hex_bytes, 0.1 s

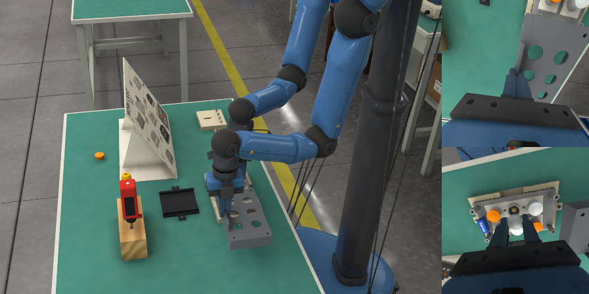R 67 995 1342, 0 100 0, 21 0 -98, 31. L 18 965 1126, -1 100 0, 98 1 20, 5. Base. Camera 1089, 1 56 83, 100 -1 0

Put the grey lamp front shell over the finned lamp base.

800800800800800800B43800800800800800800FFF800800800
